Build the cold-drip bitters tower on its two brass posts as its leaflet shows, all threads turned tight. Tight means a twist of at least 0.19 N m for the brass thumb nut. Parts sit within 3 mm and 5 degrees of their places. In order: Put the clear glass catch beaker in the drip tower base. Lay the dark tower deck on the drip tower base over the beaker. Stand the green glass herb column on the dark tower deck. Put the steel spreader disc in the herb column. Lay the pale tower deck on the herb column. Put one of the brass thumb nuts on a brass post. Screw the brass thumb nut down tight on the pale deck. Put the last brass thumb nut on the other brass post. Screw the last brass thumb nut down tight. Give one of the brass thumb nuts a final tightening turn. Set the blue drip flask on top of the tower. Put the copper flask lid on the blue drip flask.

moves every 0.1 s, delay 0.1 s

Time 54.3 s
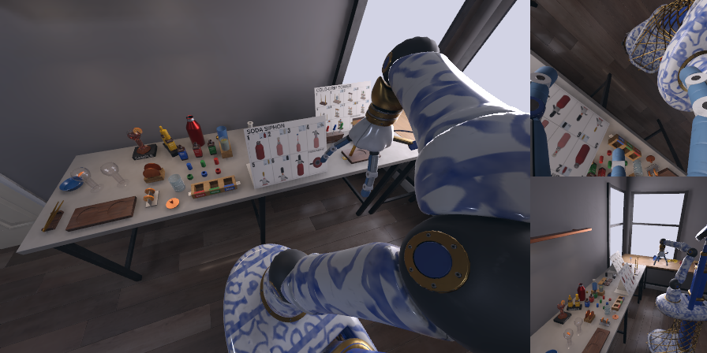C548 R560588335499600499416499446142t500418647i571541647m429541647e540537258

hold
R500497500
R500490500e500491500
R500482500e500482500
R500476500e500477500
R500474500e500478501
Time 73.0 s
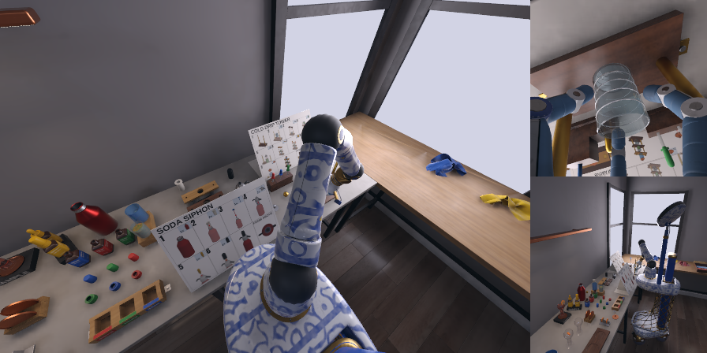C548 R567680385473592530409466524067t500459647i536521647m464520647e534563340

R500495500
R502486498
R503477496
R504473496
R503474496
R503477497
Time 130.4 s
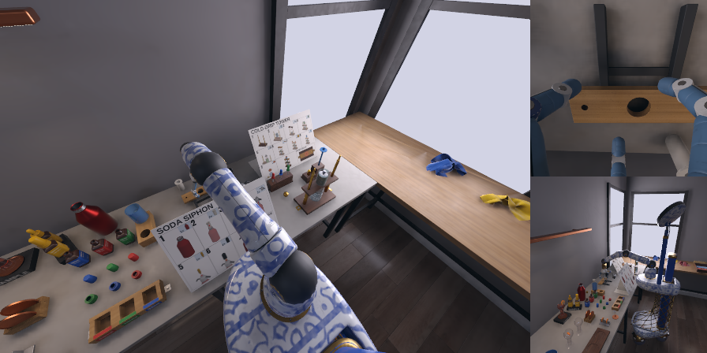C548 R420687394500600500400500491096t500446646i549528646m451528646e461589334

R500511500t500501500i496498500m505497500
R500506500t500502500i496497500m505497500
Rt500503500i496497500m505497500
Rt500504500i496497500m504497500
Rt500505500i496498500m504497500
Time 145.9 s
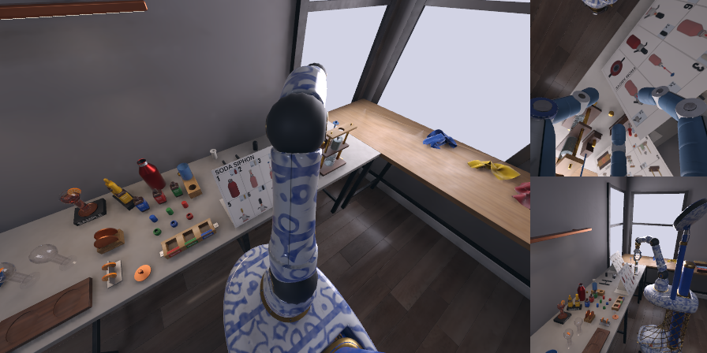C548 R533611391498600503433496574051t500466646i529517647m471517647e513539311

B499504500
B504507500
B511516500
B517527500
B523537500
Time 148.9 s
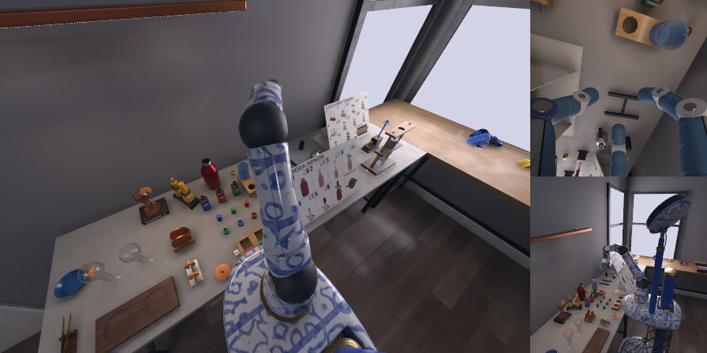C548 R499631411499600505479495598052t500466646i529517647m471517647e497553328

R449529530502532506500
R449531530501532505500
R449533529500531504500
R451538528500528503500
R456542524500524502500
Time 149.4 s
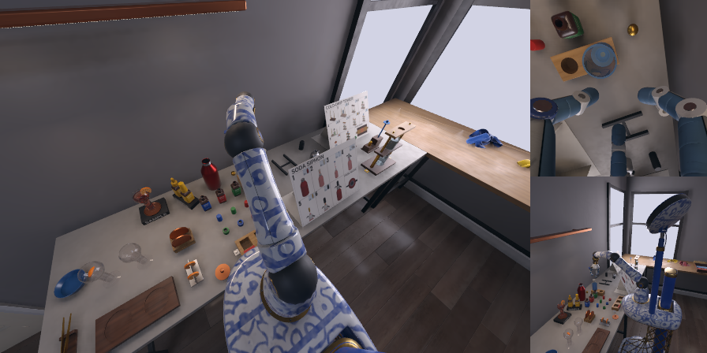C548 R475645425496600506529495595052t500466646i529517647m471517647e487568339

R461549517499518501500
R468554510499512501500
R474556504500507501500
R480552500501504501500
R485543498
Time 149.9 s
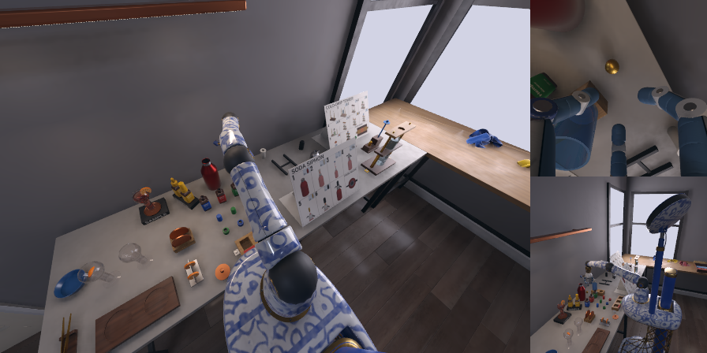C548 R458672430497600505552497585052t500466646i529517647m471517647e480594349

R490531498
R495517499
hold
hold
hold
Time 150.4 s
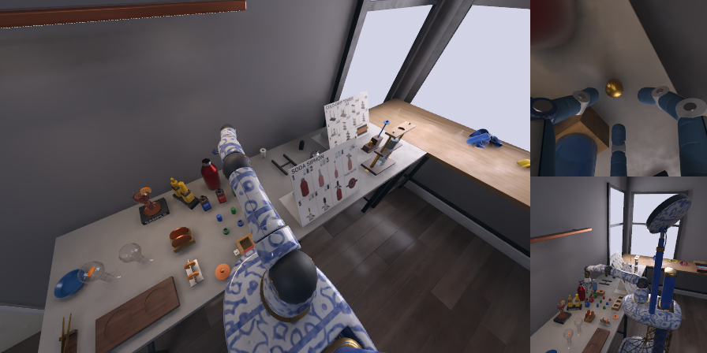C548 R454683430496600506553497585052t500466646i529517647m471517647e478602350

hold
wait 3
R500509499t500505500i495497500m505497500
R499518498
R496523498t500505500i495497500
R495520499t500505500i495497500m505497500
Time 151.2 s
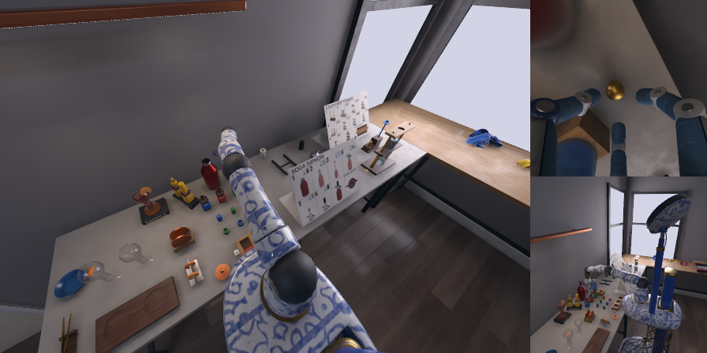C548 R454688429496600506553497585043t500470646i525514647m475515647e477605350

R496516499t500504500i495497500m505497500
R497511499t500505500i495497500
R498506499t500504500i495497500m505497500
Rt500504500i495497500m505497500
Rt500505500i495497500m505497500
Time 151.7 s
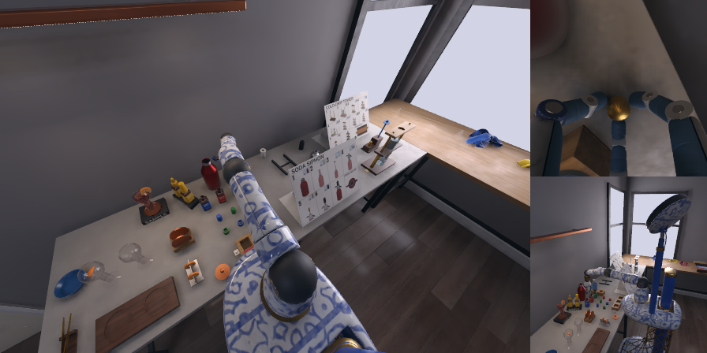C548 R452694429496600506553497585029t500477646i519511647m480511647e477609350

Ri495497500m505497500
Rt500501500i498499499m501499499
Rt500503498i494497496m506497497
Rt500507497i490494495m509494495
Rt500509496i488493494m511493494
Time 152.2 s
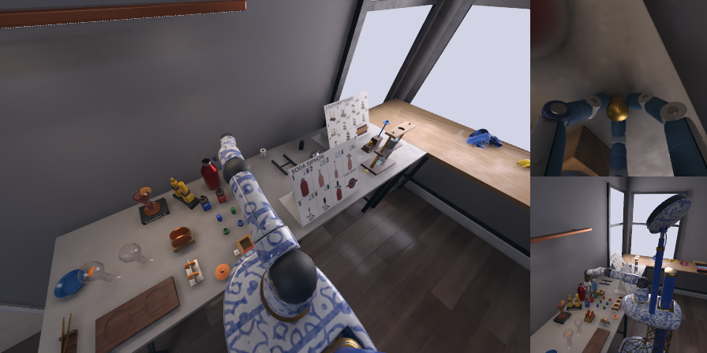C548 R452694429496600506553497585022t500480646i516509647m484509647e477609350

hold
Ri489494495m511494495
R500498500
R500492500
R501484500500499500500
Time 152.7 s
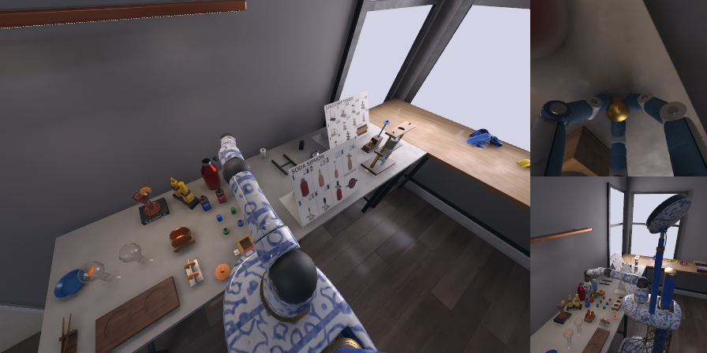C548 R452694429496600506553497585021t500480646i515508647m485509646e477608350

R503470500500495500500
R506459501500490500500e501476497
R511448502499483500500e507474498
R515444502499477501500e512473499
R520440500499473501500e516468498
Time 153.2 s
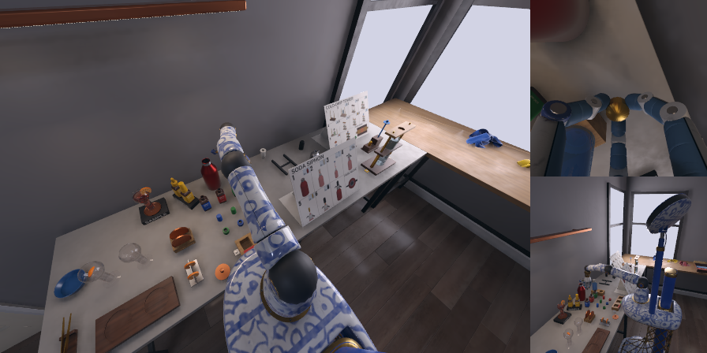C548 R455675429495600505536497593021t500480646i515508647m485509646e480595349

R525442496500470501500
R532447491500470500500
R539452484500470499500
R544458478500471499500
R547462474500471498500
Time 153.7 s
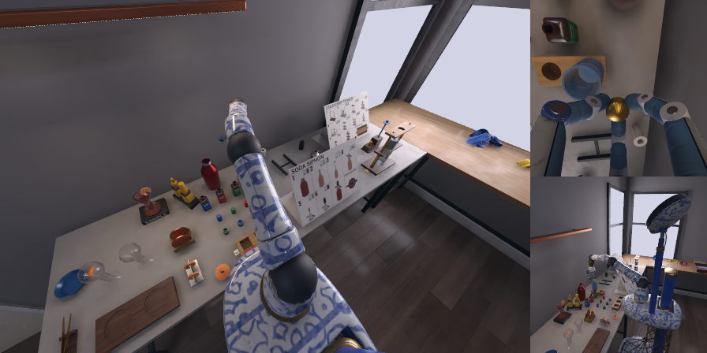C548 R471647425492600502485497599021t500480646i515508647m485509646e488572343

R549467471500472498500
R550471470500474498500
R551474469500475498500
R551477468499476498500
R552479467499476497500
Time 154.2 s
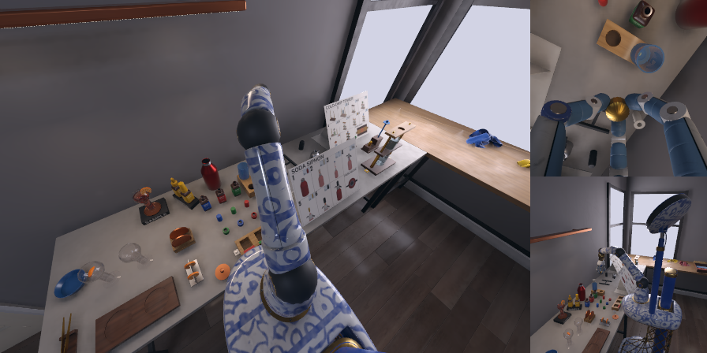C548 R496632410493600500441496581020t500480646i515508647m485509646e501552329

R552480467500476498500
R552482468500476498500
R553483468499476498500
R553484467499477498500
R554485466499477498500
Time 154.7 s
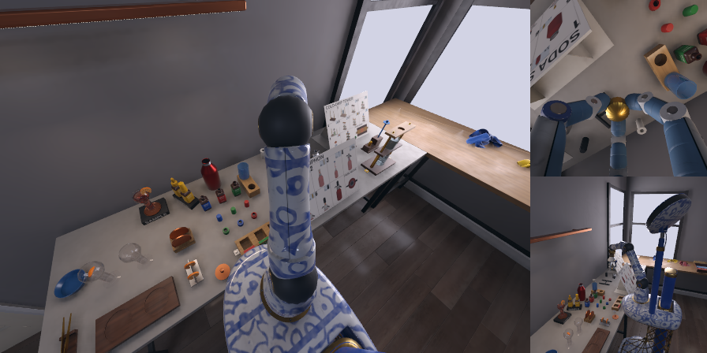C548 R520623395496600499415497552020t500480646i515508647m485509646e510543317

R554486466499477498500
R554487467499477498500
R551488469499479498500
R547489471499481498500
R538492476499484499500
